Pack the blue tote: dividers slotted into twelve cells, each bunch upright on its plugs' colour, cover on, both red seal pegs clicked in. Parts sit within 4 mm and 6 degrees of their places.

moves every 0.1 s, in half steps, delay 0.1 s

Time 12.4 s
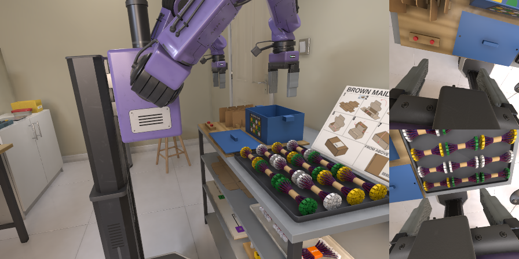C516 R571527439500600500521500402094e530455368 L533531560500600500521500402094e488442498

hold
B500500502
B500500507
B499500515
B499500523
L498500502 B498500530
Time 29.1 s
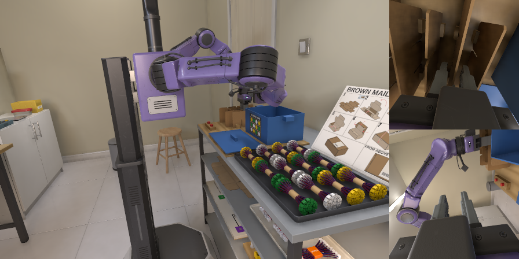C516 R565532524481500598500600500026e540502400 L573581590500600500520500402026e517468563

hold
L500500500500500500474
hold
hold
hold
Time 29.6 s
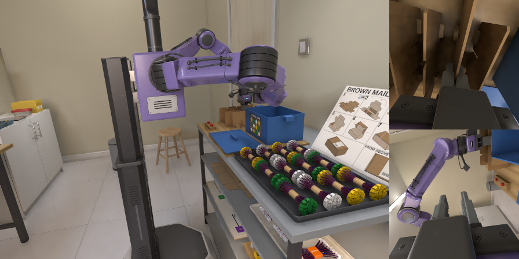C516 R565532524481500598500600500026e540502400 L573582590500600500519500402007e518469564

L500494500
L500470500
L498440500
L498406500
L498384500
L498372500e454440482
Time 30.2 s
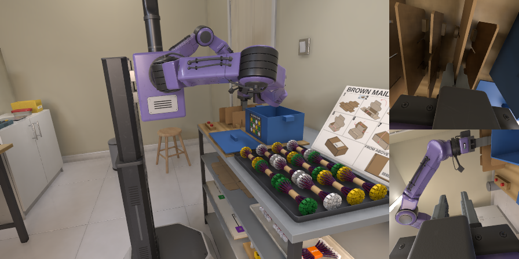C516 R565532524481500598500600500026e540502400 L573573590500600500520500402007e514464563

L500368498498500500500e452444484
L498366492494500500500e450446492
L498372484486500498500e448450508
L494400470474500496500
L492434458462500494500
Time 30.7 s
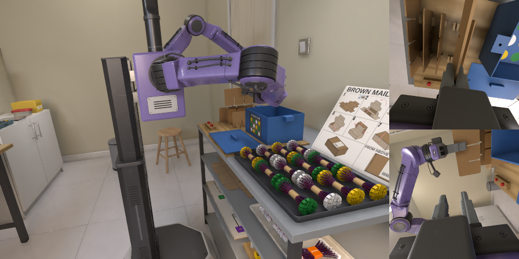C516 R565532523481500598500600500026e540502400 L572545589501600497520497402007e504451560

L490468448456502492500
L490486446452502492500
L490496446452500492500
L490498446452500492500
L491498444454500492500
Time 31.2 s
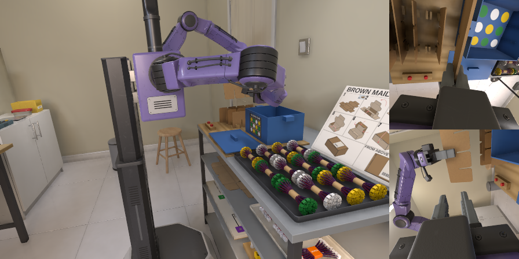C516 R565532524481500598500600500026e540502400 L570537579506594467518467407007e496447572

L488496446454500490500
L488496446454500490500e483510562
L488494448452500490500e485516562
L488494448454500492500e489522562
L490494448454500492500e489528566
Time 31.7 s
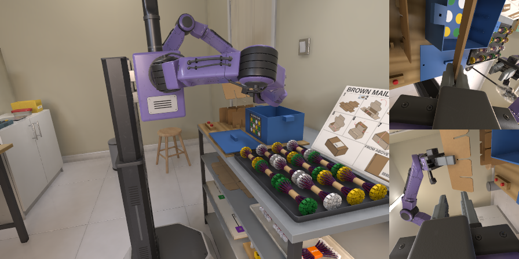C516 R565532524481500598500600500026e540502400 L568536568512579440515439422007e493448586

L488494448454500492500e491532566
L488492450452500492500e493538564
L488492452452500492500
L488492452454500492500
L488490452454500490500
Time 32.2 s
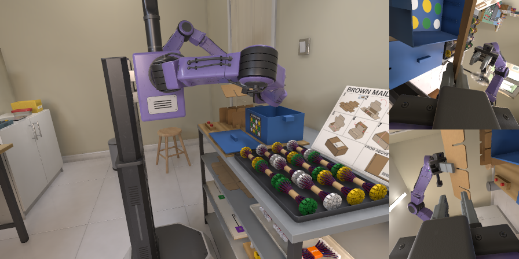C516 R565532524481500598500600500026e540502400 L566535556516550415510414451007e491455599

L488490452454500490500
L488490454452500490500
L488490456454500492500
L488492460458500492500
L488492464462500494500e514550524
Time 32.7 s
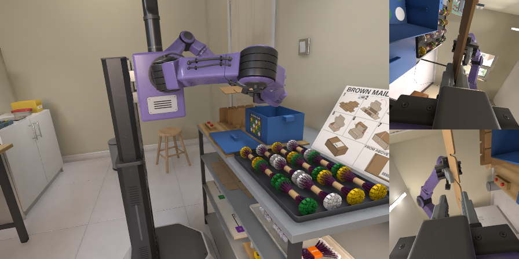C516 R565532524481500598500600500026e540502400 L563533545519517403503402483007e492468611

L492494478474498496500
hold
hold
L500500498
hold
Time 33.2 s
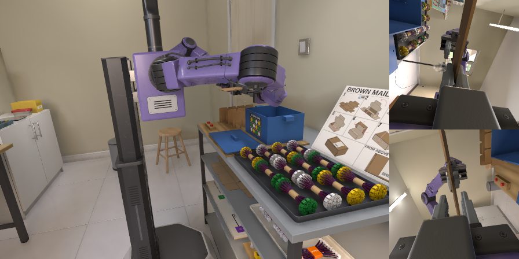C516 R565532524481500598500600500026e540502400 L562532541520500402500400500007e493474614

hold
L500500500
R500498502
R496498518
R492498536
R490498552
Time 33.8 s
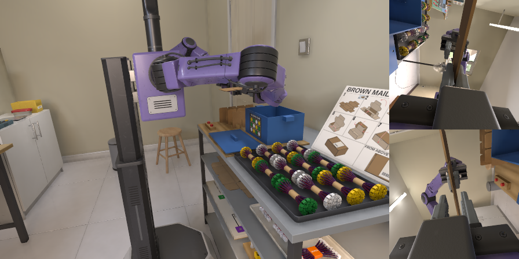C516 R565532524481500598500600500026e540502400 L562532541520500402500400500007e493474614

R487498558
R487498558
R488498552498498500500
R492498536
hold
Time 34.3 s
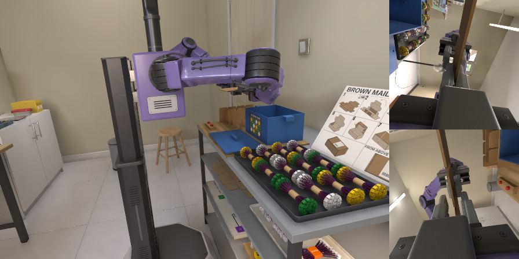C516 R562532536480501598500600500026e545503408 L562532541520500402500400500007e493474614

hold
R500500500500502500474
hold
hold
hold
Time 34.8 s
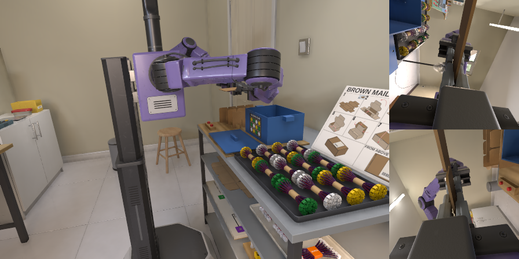C516 R562532538480501598500600499007e546504410 L562532541519500402500400500007e493474614

L500500500500500500520
hold
hold
hold
R500500496500498500500 L498500506
R506502480498496496500 L492500536
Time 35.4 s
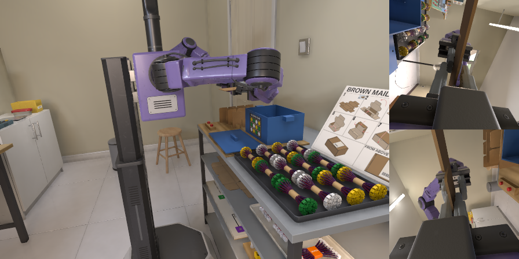C516 R562532538480501598500600499006e546503410 L562532541519499402500400501027e493474614

R510502466496490490500 L487502570504500500500
R512504470490484480500 L487506598514500502500
R512504484486476472500 L489512606524500504500e464476508
R512506498482472468500 L497518596536500506500
R514508502480470466500 L503522580544500508500
